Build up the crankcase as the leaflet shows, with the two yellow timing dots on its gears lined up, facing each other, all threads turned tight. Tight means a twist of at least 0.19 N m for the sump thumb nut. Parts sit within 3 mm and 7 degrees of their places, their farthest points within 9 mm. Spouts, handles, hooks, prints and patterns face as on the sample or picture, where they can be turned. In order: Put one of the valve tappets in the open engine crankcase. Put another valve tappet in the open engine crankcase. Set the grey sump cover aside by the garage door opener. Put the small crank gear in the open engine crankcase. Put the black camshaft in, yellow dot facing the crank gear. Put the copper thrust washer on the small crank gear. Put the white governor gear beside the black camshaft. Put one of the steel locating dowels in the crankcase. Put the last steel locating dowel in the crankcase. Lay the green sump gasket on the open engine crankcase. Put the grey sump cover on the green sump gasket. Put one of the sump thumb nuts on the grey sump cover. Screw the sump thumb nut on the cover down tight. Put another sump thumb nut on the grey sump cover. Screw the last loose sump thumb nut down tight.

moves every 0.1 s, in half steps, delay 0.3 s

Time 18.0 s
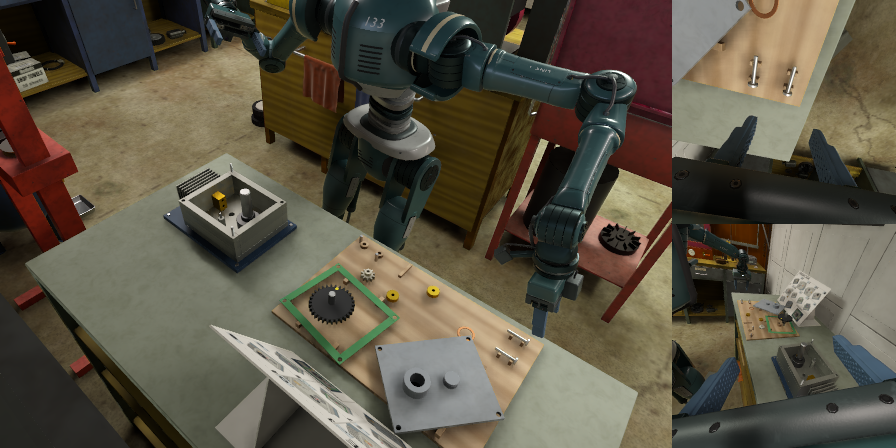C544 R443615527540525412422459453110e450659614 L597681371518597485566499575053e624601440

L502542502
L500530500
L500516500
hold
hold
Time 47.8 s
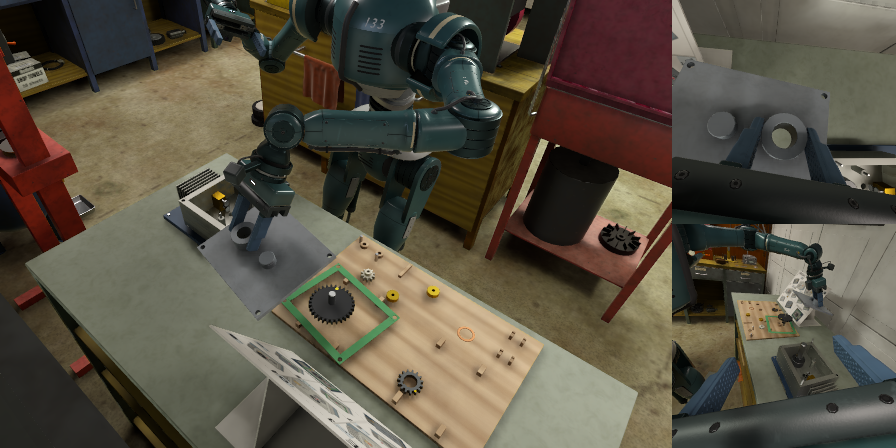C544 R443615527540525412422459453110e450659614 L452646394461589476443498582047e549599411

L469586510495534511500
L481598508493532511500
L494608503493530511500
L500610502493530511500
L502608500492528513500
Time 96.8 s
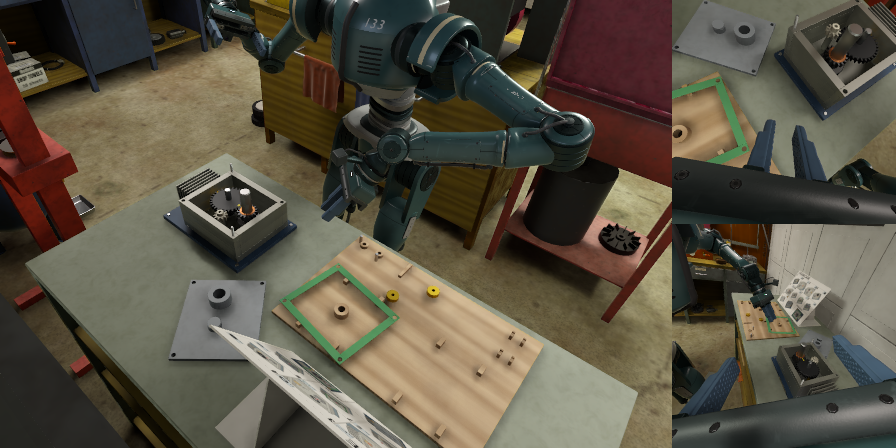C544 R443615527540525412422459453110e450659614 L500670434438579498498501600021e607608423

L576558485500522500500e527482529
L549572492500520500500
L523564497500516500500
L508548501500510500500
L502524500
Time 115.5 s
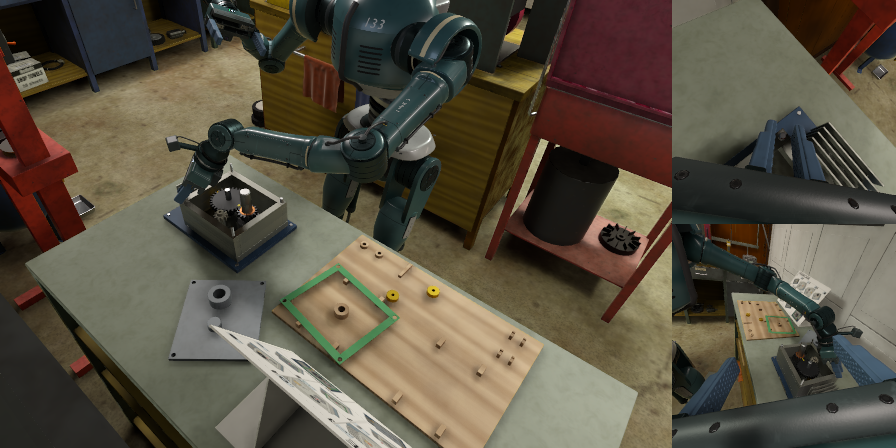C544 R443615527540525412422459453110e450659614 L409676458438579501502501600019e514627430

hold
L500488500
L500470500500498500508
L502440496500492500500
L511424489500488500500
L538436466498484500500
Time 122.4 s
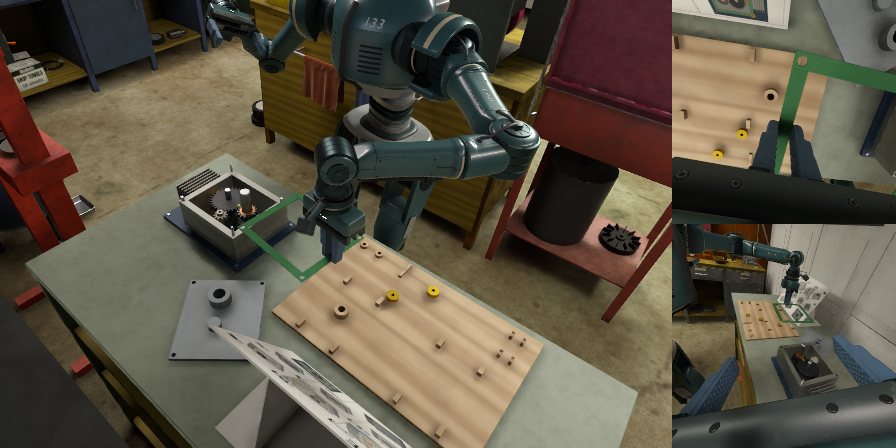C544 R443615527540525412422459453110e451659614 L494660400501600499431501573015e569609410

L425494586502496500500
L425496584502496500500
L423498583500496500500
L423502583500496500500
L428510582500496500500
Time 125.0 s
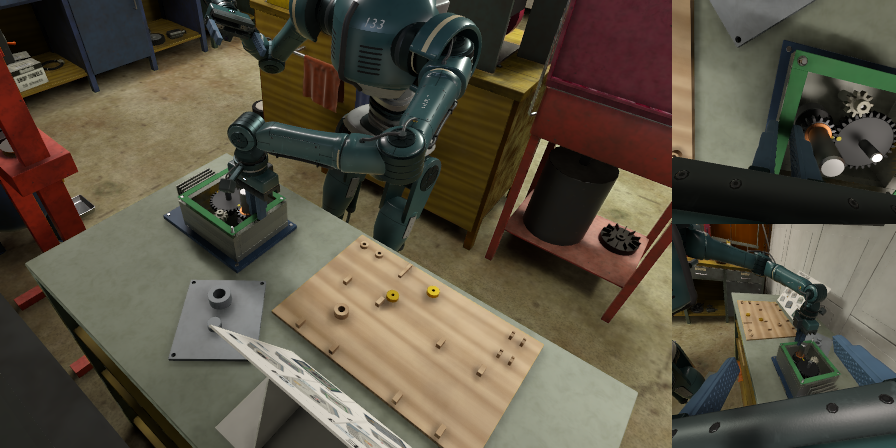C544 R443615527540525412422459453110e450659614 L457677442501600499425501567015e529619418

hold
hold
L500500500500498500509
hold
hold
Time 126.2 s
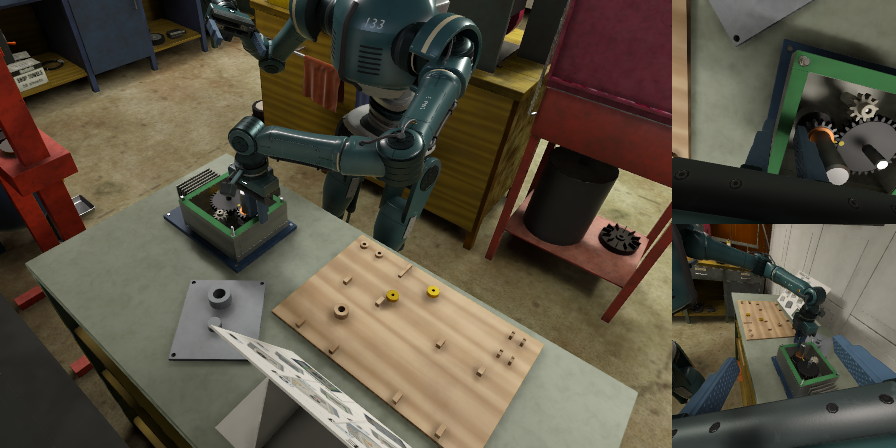C544 R443615527540525412422459453110e450659614 L457678442501600499425501566024e529619418

L472444434485514520500
L461468409485514520500
L457486392485514520500
L457496392485514520500
L459508394483514520500
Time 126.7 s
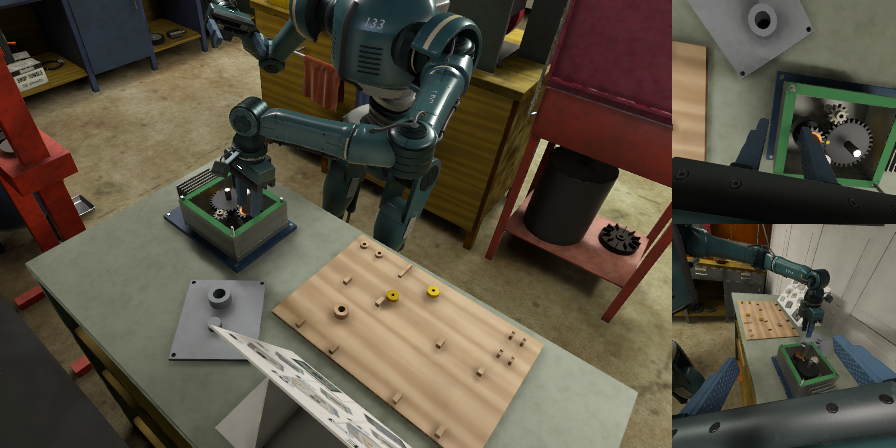C544 R443615527540525412422459453110e450659614 L451665429486599491433497574045e533613415

L458524398481514520500
L464550415481516522500e510520499
L473576438479516524500e514536500
L484592464479514520500
L492594487484512516500
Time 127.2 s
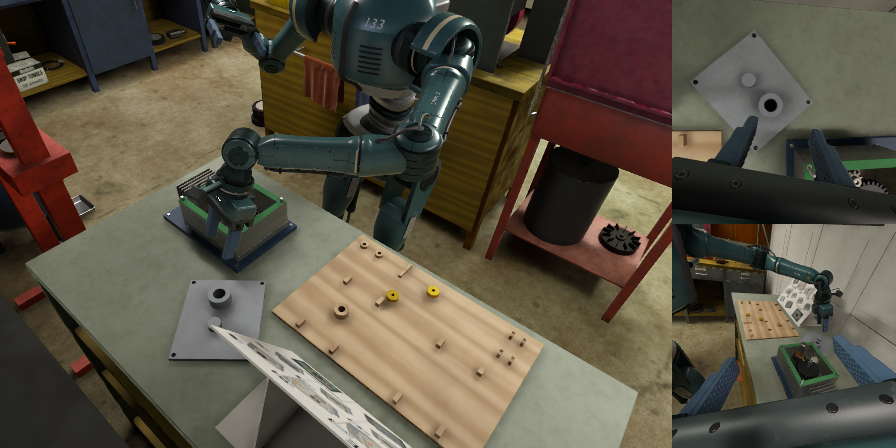C544 R443615527540525412422459453110e450659614 L440669403466592480444497583060e534615415

L498576500489508511500
L500548502
L500522502498500504500
L500510502500500502500
hold
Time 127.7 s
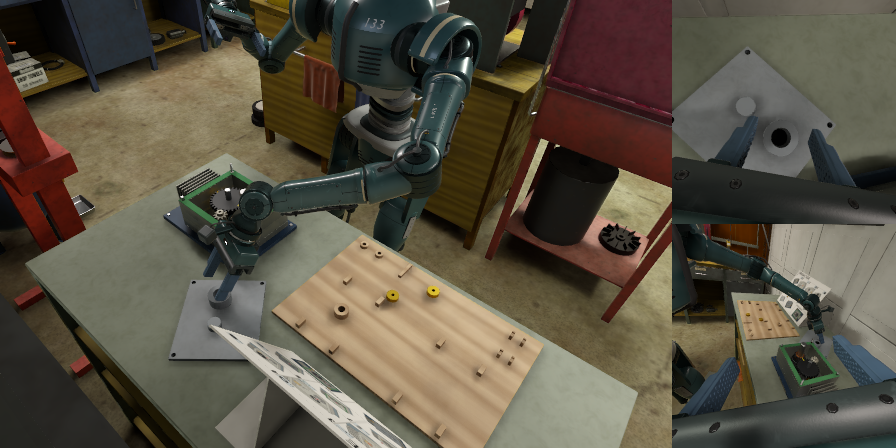C544 R443615527540525412422459453110e450659614 L437689399453584473452501588060e537625416

hold
L500510502
L500520502
L500528500
L500530500
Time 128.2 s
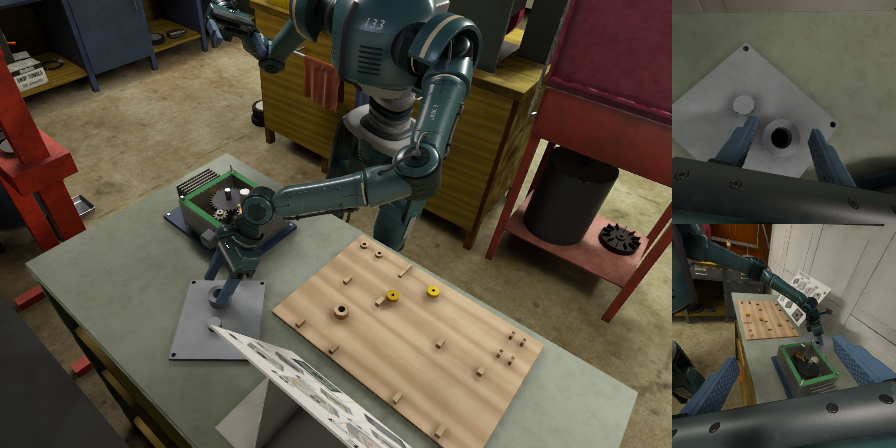C544 R443615527540525412422459453110e450659614 L437691399452584473452501588060e537626417

L500528500
L500522500
L500512500
hold
hold
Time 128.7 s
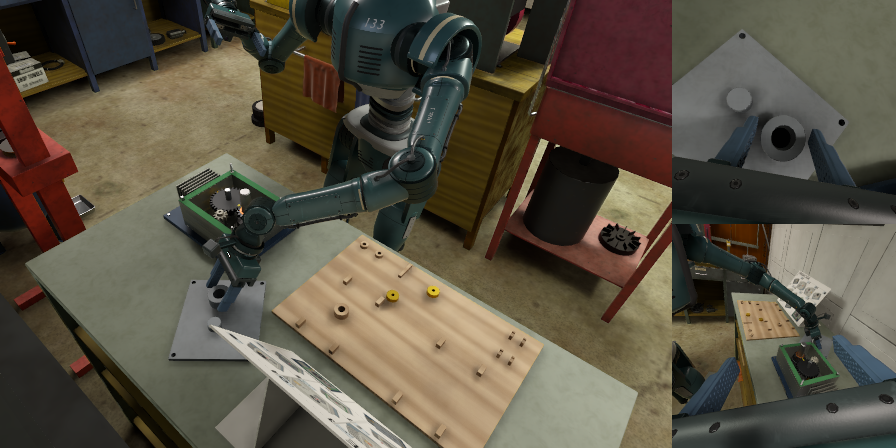C544 R443615527540525412422459453110e450659614 L437698399452584474452501588060e536630418

L500500500500500500479
hold
hold
hold
hold
hold
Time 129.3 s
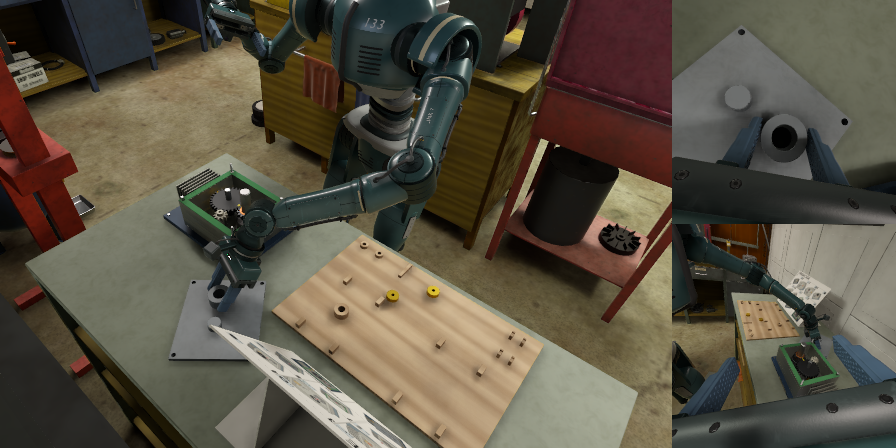C544 R443615527540525412422459453110e450659614 L437698399452584473452501588048e536630418

L500486500500502498500
L500472500500504498500
L498454500499514494500
L502448502496524487500
L502442502496530483500
L504444502496532483500
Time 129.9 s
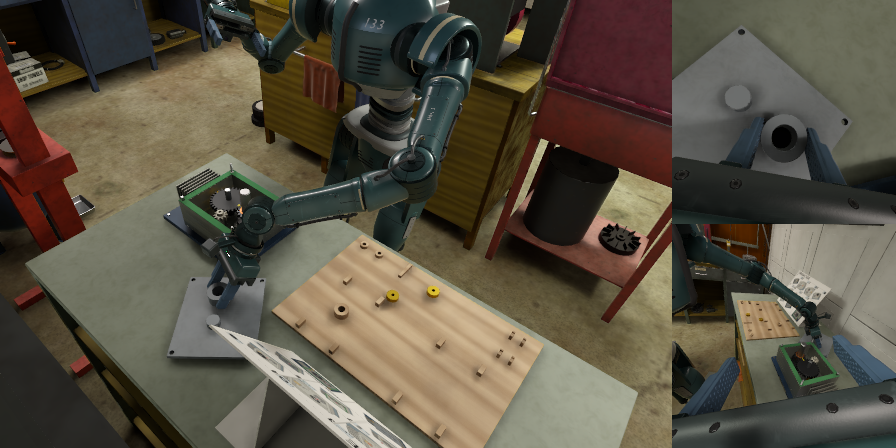C544 R443615527540525412422459453110e450659614 L437694399453585476456501590047e536627417

L502444502498534484500
L501444504498534486500
L500444504498536486500
L501444504497536488500
L503448506499534488500
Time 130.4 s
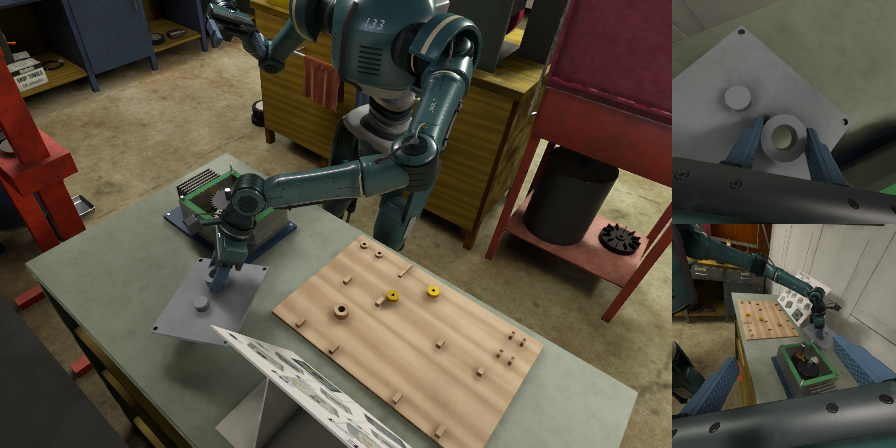C544 R443615527540525412422459453110e450659614 L438680400461591487486508599047e534619416

L503450510499534488500
L502454514499536490500
L504458517501536492500
L506462521503536492500
L505464525503536492500
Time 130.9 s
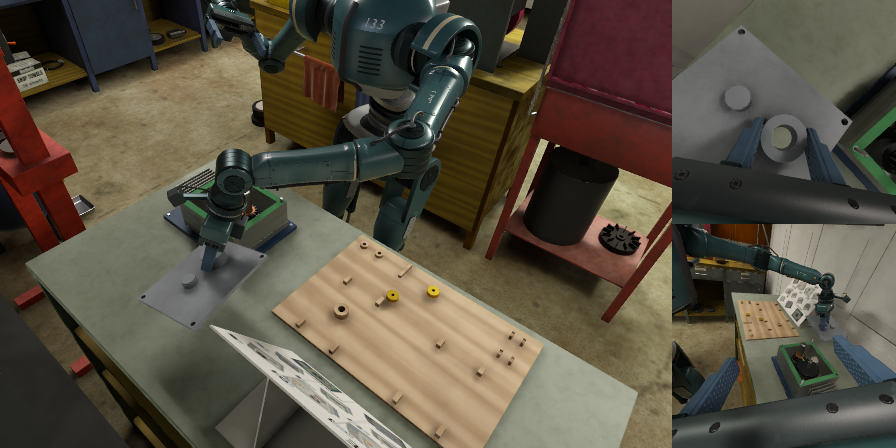C544 R443615527540525412422459453110e450659614 L439667402470595498519508598047e530612416

L507468529503536492500
L506472531503536494500
L506476535504536497500
L507478539504536497500
L509482541506536497500
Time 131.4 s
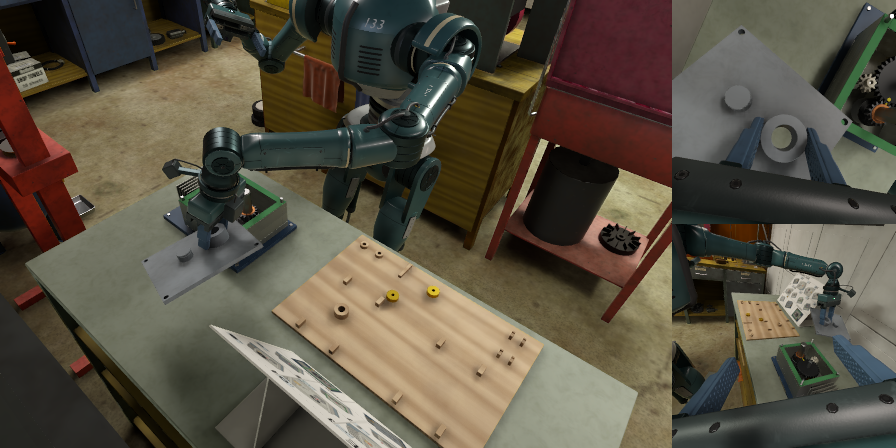C544 R443615527540525412422459453110e450659614 L440658409479597510551502586047e527608418

L509484545506536497500
L508488547506536499500
L510490550508536501500
L510494554510536501500
L509496556510536501500
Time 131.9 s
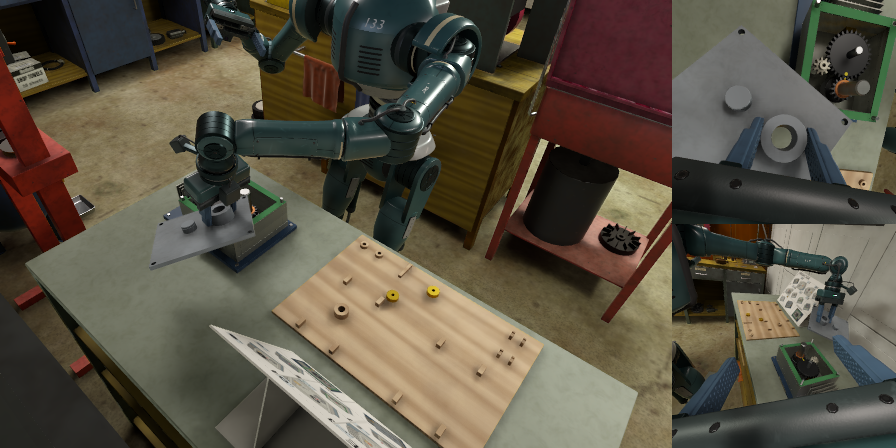C544 R443615527540525412422459453110e450659614 L443654420488597522577495564047e524607419

L509496556510536501500
L511498556510536503500e496500501
L509498556511534505500
L510498554513534506500
L510500554513534506500
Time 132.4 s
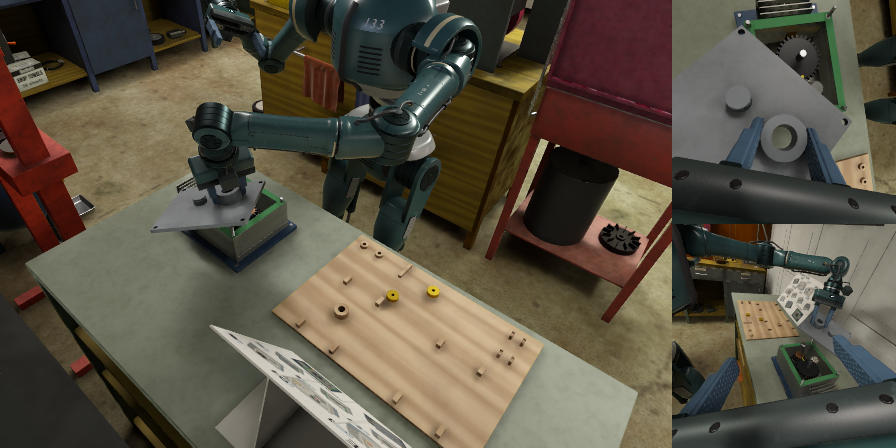C544 R443615527540525412422459453110e450659614 L446654434497594534593491534047e523609420

L510502554513534506500
L510504550513534508500
L509508543515532508500
L506518533515530508500
L504526519515528508500
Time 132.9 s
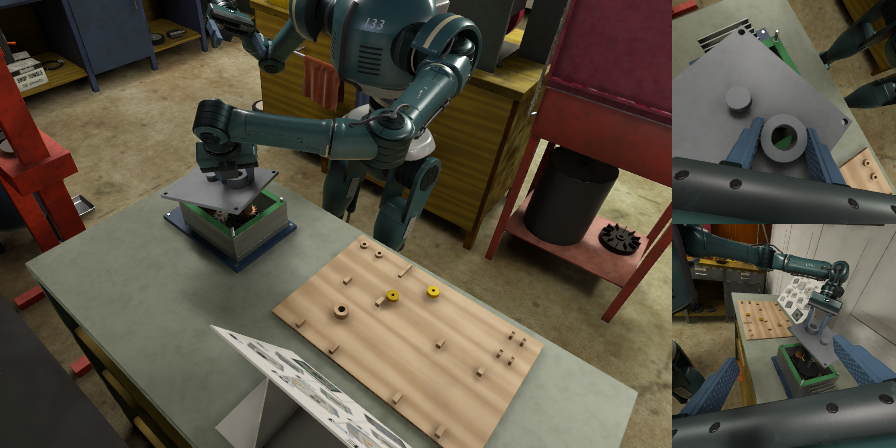C544 R443615527540525412422459453110e450659614 L448655448505589545600493502047e521612421

L503528508511520507500
L502524502505510505500
L500514500502504502500
hold
hold
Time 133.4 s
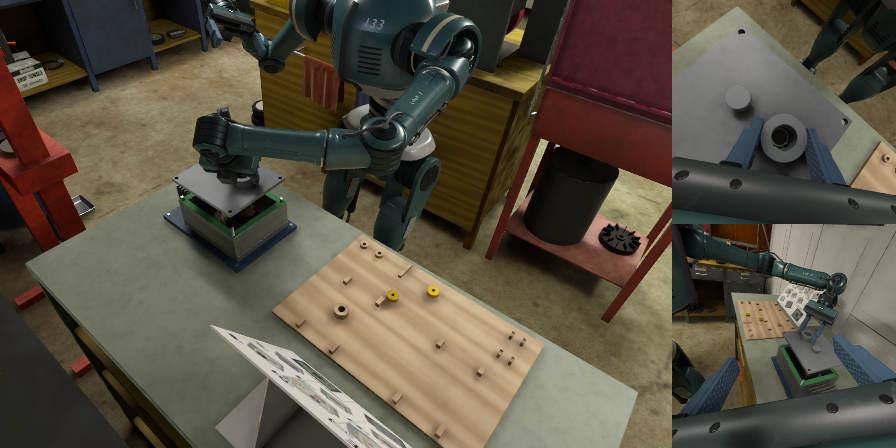C544 R443615527540525412422459453110e450659614 L450661453511584553598499481047e520618423

hold
L500504500
L500510500502500502500
L500514500
L500516500
L500522500
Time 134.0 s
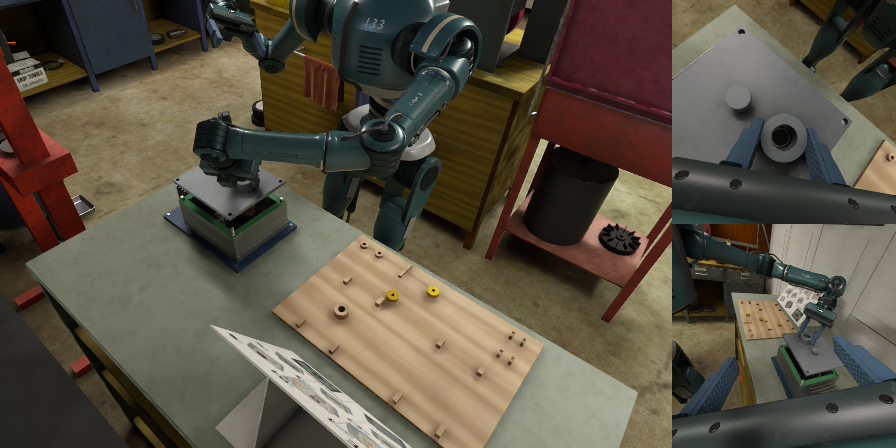C544 R443615527540525412422459453110e450659614 L450663453511584553598499480047e520619423

L500524500
L500520500
L500516500
hold
hold
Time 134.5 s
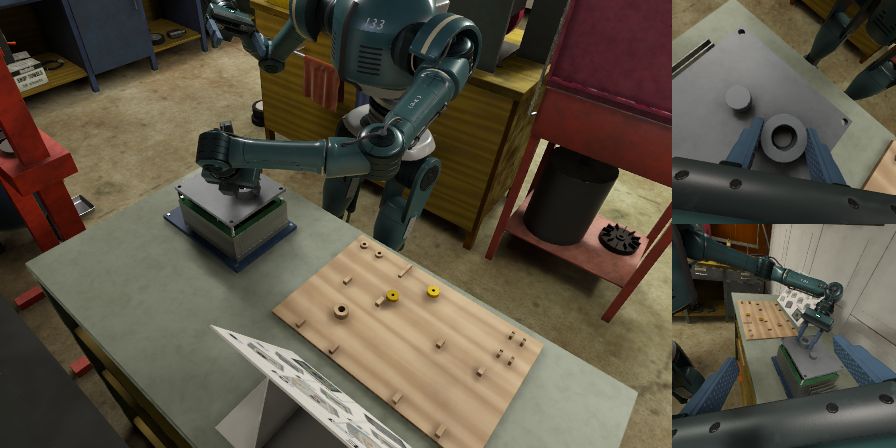C544 R443615527540525412422459453110e450659614 L450668453511584553598500480047e520621424

hold
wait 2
L500504500
L500512500
L500516500
L500516500
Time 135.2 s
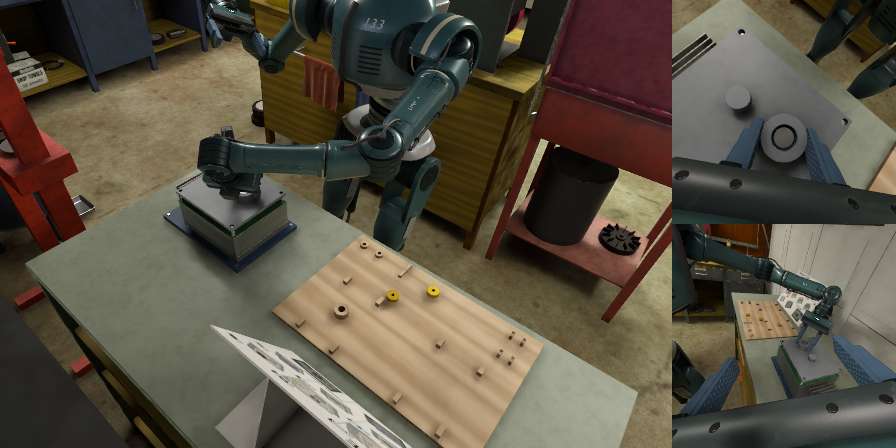C544 R443615527540525412422459453110e450659614 L450670453511584553598500480047e520622424

L500516500
L500518500
L500520500
L500520500
L500528498
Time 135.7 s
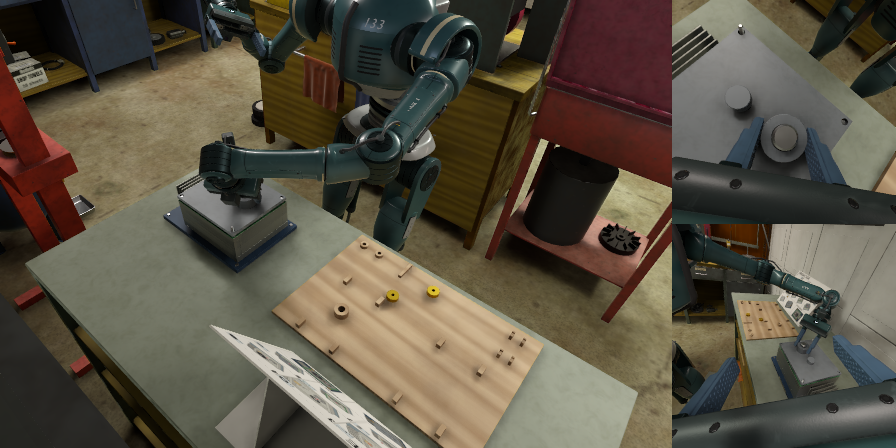C544 R443615527540525412422459453110e450659614 L450675454511584553598500480047e519624425

L500534498
hold
hold
hold
L500528498
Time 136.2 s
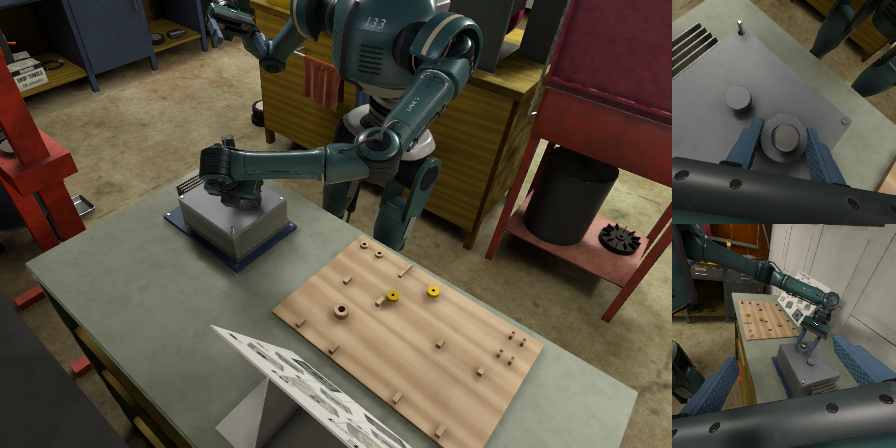C544 R443615528540525412422459453110e450659614 L449675454511584553598500480047e519624425

L500522498
L500514500
L500506500
L500500500
L498494500
hold
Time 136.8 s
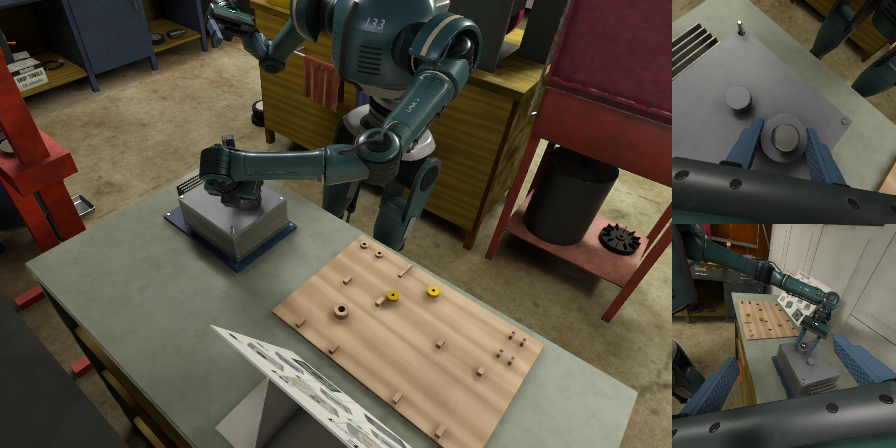C544 R443615527540525412422459453110e450659614 L449675454511584554598500480047e519624425

hold
L500496500500500500510
hold
hold
hold
hold
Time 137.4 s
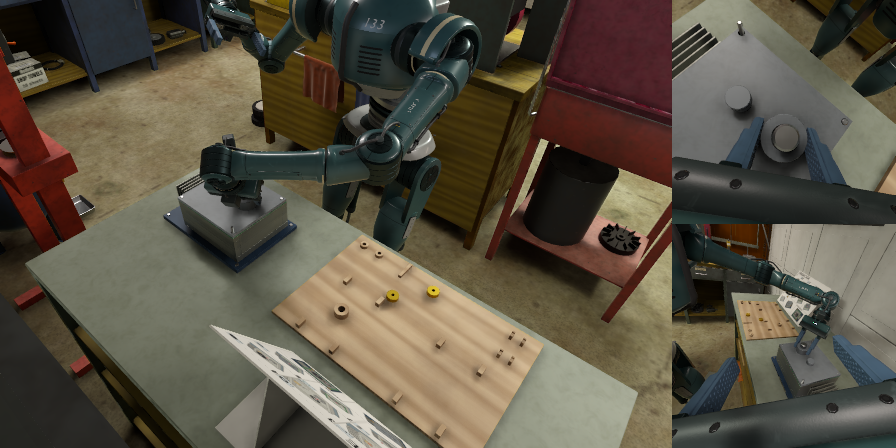C544 R443615527540525412422459453110e450659614 L450675454511584553598500480047e520624425

hold
L500502500
hold
L500502500
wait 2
L500486500
L500470500496496498500
L502450496491486495500
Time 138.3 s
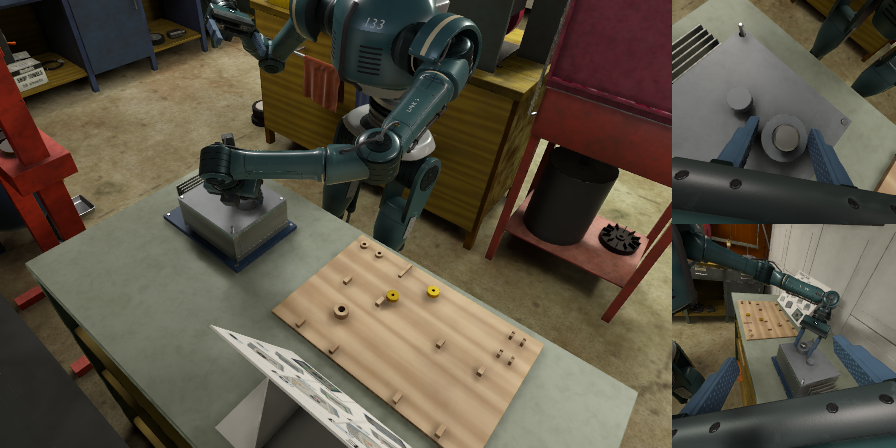C544 R443615527540525412422459453110e450659614 L449674454511584553598500480057e519624425

L509442493485478492479
L526456483483472494500
L545480475481468494500
L560496469481468494500
L564504468482468496500
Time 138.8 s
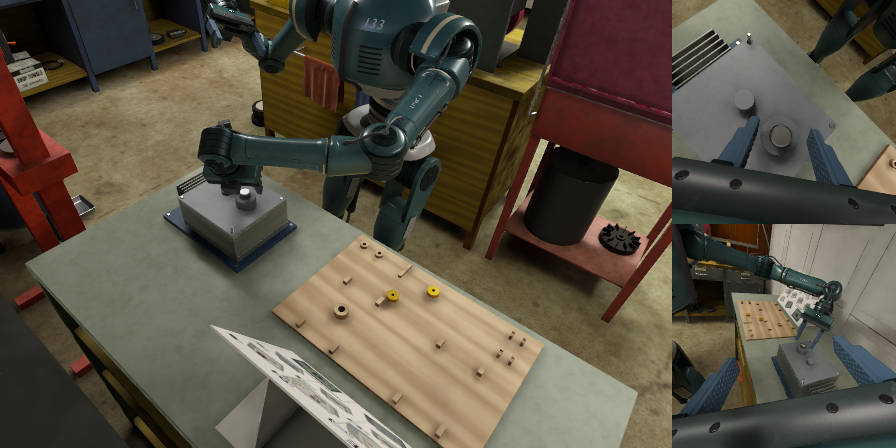C544 R443615527540525412422459453110e450659614 L451664453508588547600495491047e524618420

L567510466482468498500
L571514466482466500500
L573516465482466500500
L575518463484466500500
L575518463486466500500
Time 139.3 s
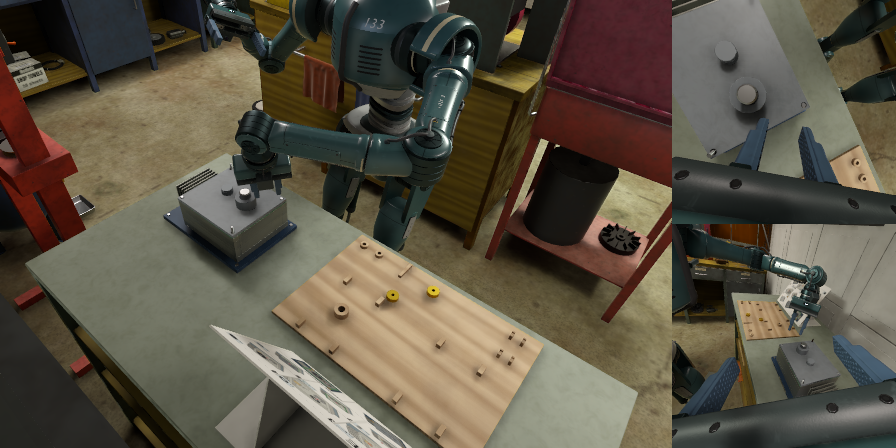C544 R443615527540525412422459453110e450659614 L467664444498595532597494522036e545615412

L577518461486466500500
L579518461488466501500
L581518462490464501500e594482509
L583520462492462499500e593482515
L585520460492462497500
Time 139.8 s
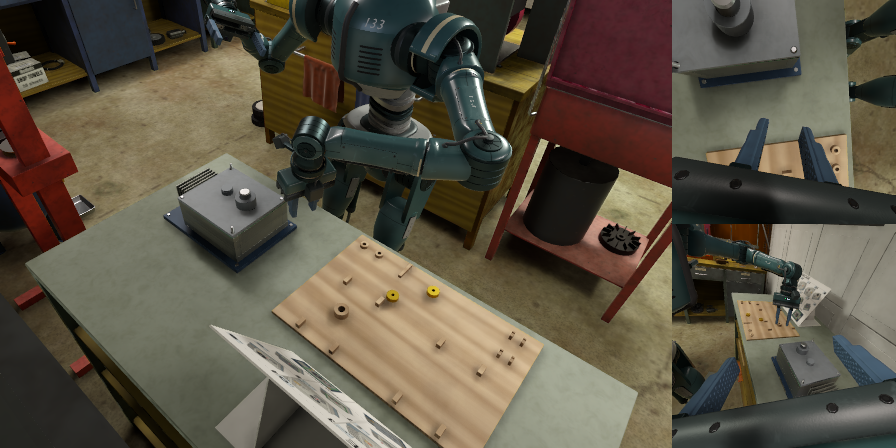C544 R443615527540525412422459453110e450659614 L487669434489598516585501552036e570614410

L587520460495464495500
L589520461497464496500
L589520463499462496500
L589520463501462494500
L587518462503464492500
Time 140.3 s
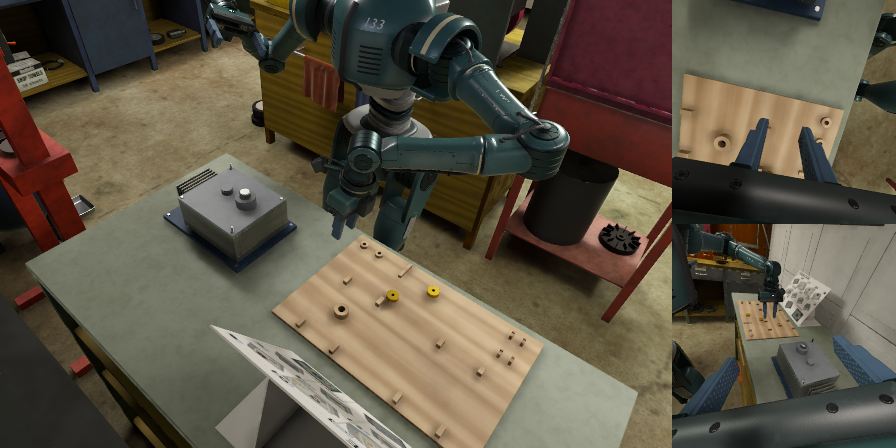C544 R443615527540525412422459453110e450659614 L509674423487599505563504578036e594610416

L587520464503464490500
L587520464503464490500
L587522466501464490500
L583524466501462490500
L579526467501464490500
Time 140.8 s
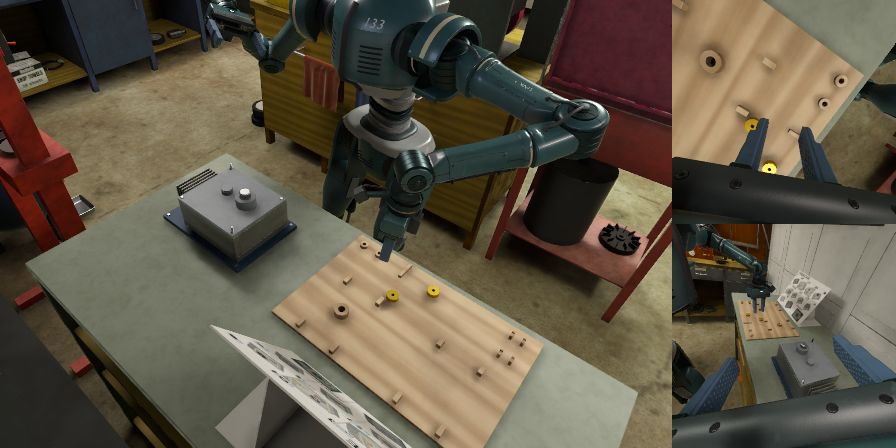C544 R443615527540525412422459453110e450659614 L532679413492600503533500594036e611605426

L564536472499466492500
L547544480497468494500
L526544489497478496500
L508536497498488498500
L500520500
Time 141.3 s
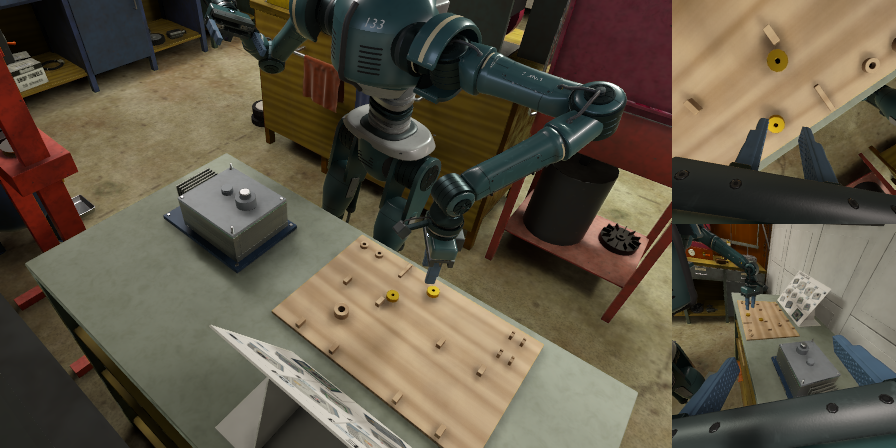C544 R443615527540525412422459453110e450659614 L552687405499600502500498600036e616601432

L500506500
hold
hold
L498510500
L498520500
L498526500
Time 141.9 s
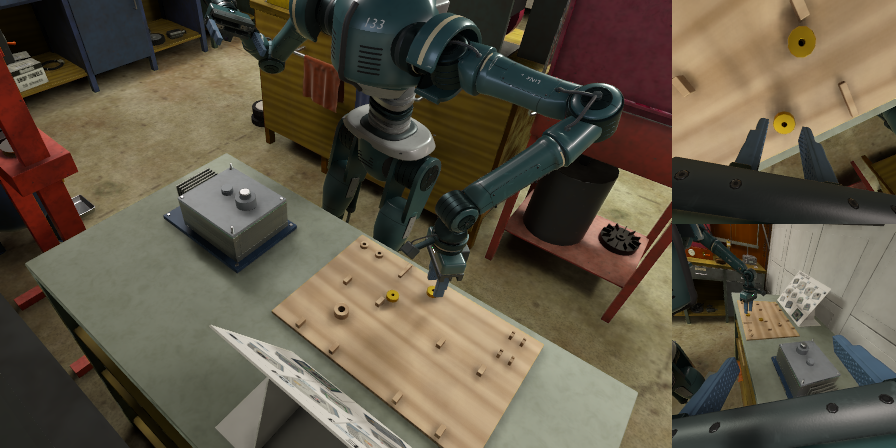C544 R443615527540525412422459453110e450659614 L554694404500600501492499600036e615602431

L500524502
L500514502
hold
hold
L500500500500502500487
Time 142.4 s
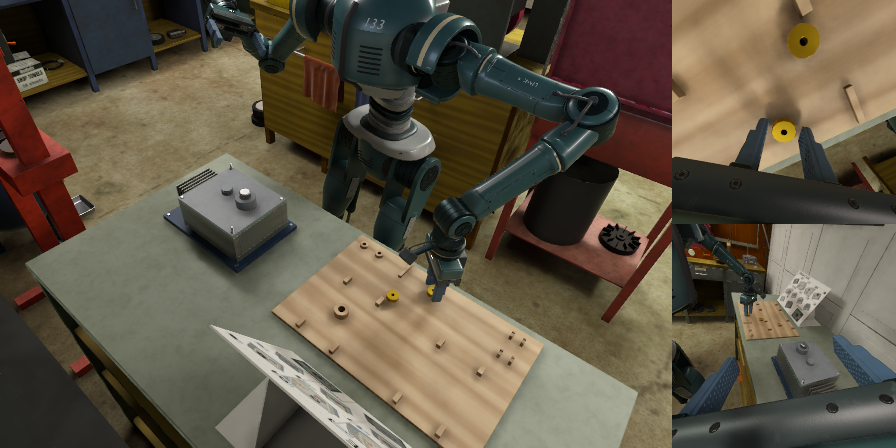C544 R443615527540525412422459453110e450659614 L554699405500600501492499600036e614604429

hold
L500500500500500500500
hold
hold
L500500500500500500496
hold
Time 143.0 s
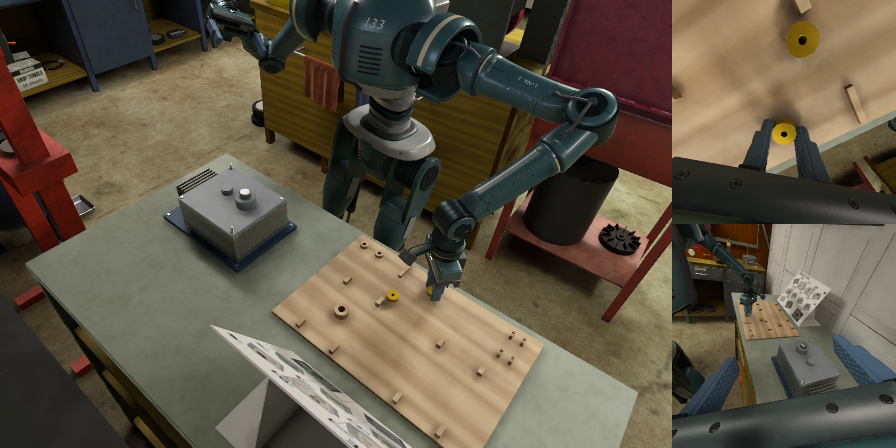C544 R443615527540525412422459453110e450659614 L554699405500600501493499600026e614604429

hold
L500484498
L496468500498496502500
L477450503493486507500
L453442506488478513500
L428448509486474516500
L412462511484472518500
L402470514481472522500
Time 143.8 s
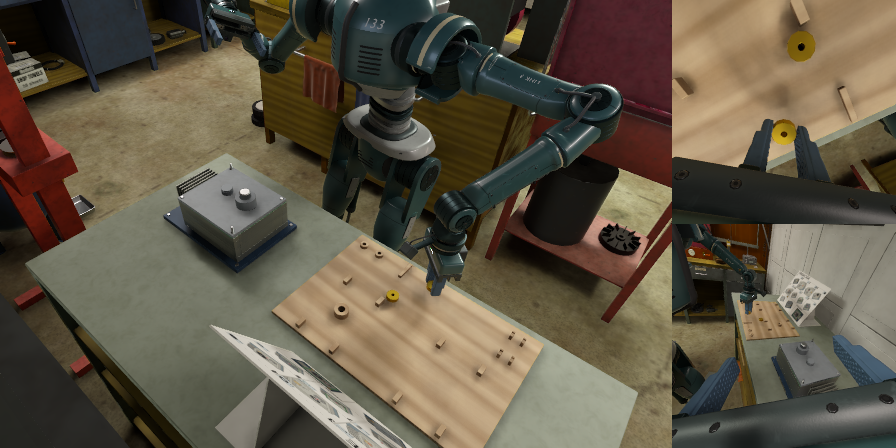C544 R443615527540525412422459453110e450659614 L551691405497600497486502599026e616602431

L398472514483472524500
L395472515485472524500
L391472517487472523500
L389472519491472521500e421528452
L389472521496472518500e407526452
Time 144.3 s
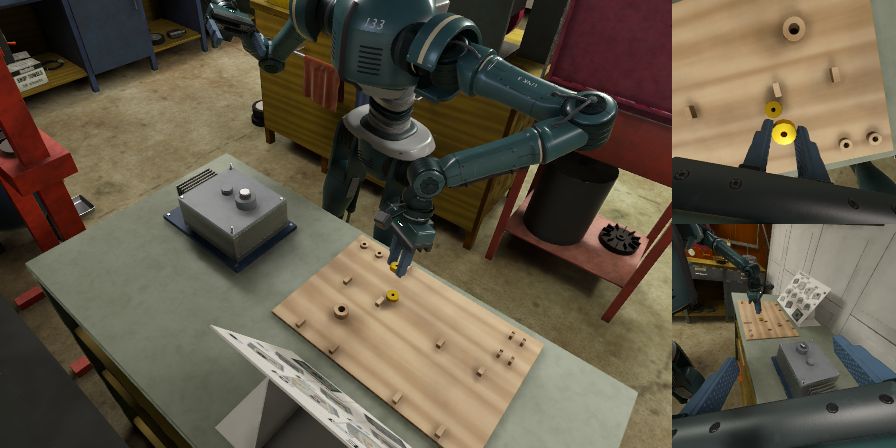C544 R443615527540525412422459453110e450659614 L527681408481596480460512591026e608606424

L391470521502472514500e396524457
L392474523507472511500e392520463
L394472523511472507500e383516472
L394474523516472502500
L396474526521472496500
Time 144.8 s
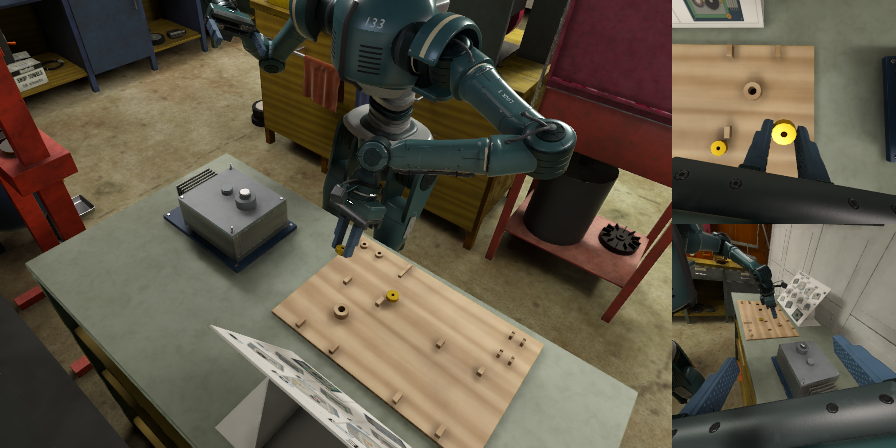C544 R443615527540525412422459453110e450659614 L497674414473591470437507577026e583613413

L398474526523472493500
L402476526523472491500
L406478527524472489500
L408482527524474489500
L412486526524474487500
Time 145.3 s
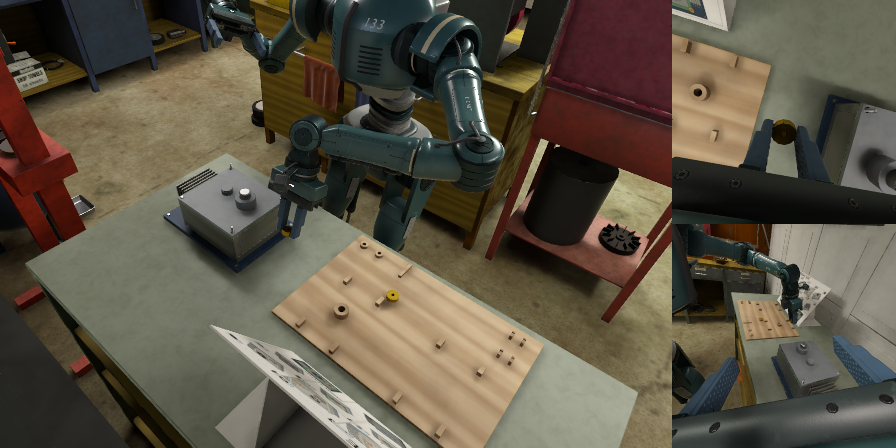C544 R443615527540525412422459453110e450659614 L470667420482596479419498558026e550615411

L423500521520472488500
L436514516515472490500
L463528510509480493500
L488532503504490497500
L500522498
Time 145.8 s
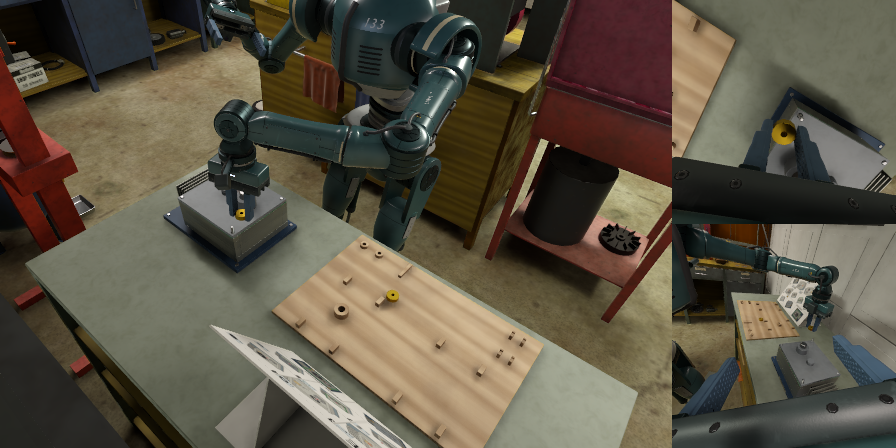C544 R443615527540525412422459453110e450659614 L447664427497600496407499536026e522615421

L502508498500498500500
hold
hold
L500504498
L500508498
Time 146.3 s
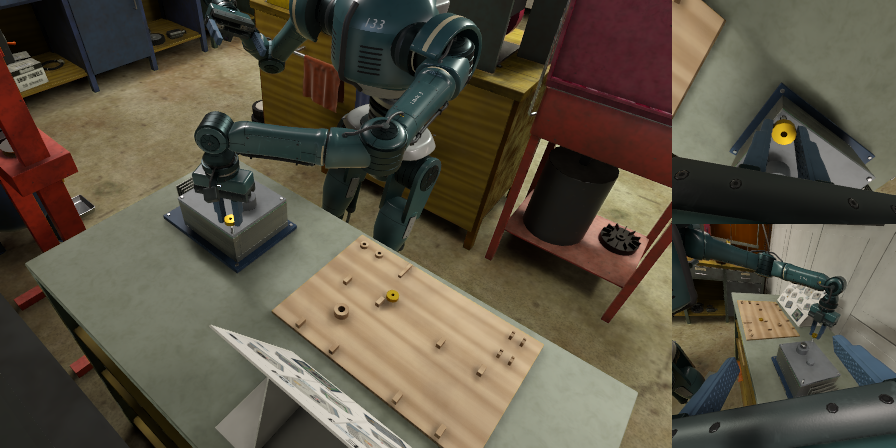C544 R443615527540525412422459453110e450659614 L444669428500600499404501528026e520617423

L500512500
L500512502
L500514500
L500514500
L500516500
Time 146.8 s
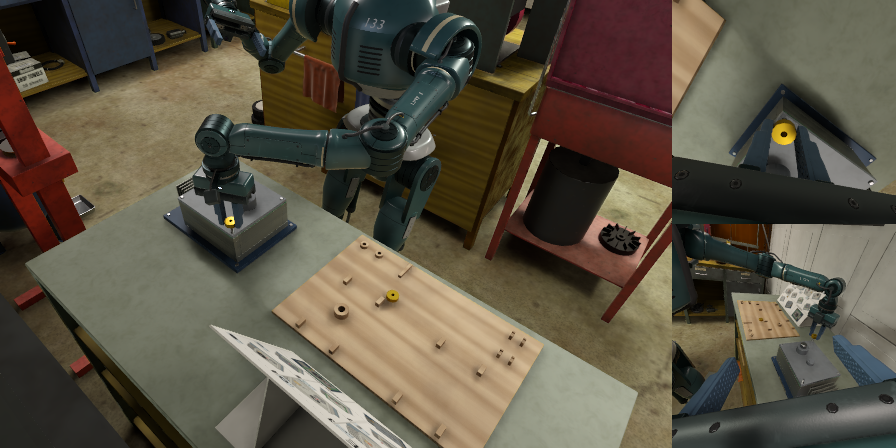C544 R443615527540525412422459453110e450659614 L444671428500600499404501528026e520618423

L500514500
L500510500
hold
hold
L500506500500544500500
